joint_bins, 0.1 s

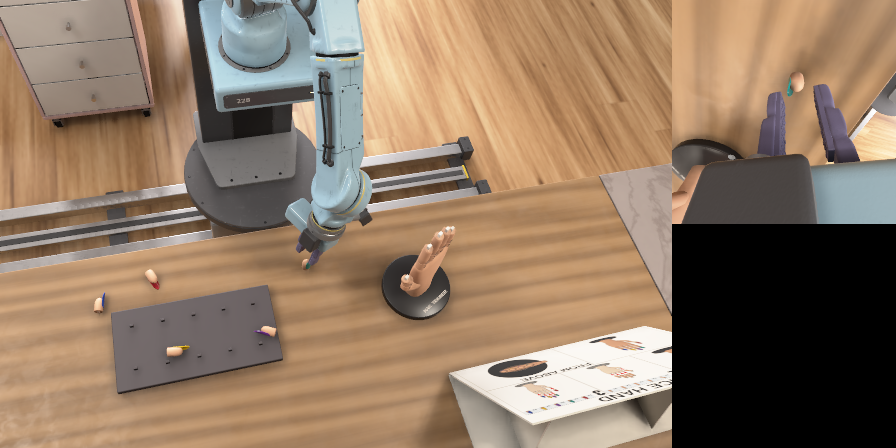R joints -12 45 -10 96 -22 39 65, 632 10 60, 14 -23 -96, -87 -50 0, 24. Torso joints 499. Base. Camera 1141 -174 1129, -46 20 -87, 23 97 10

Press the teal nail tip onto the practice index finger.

128 129 128 128 128 127 129 86 128 128 128 128
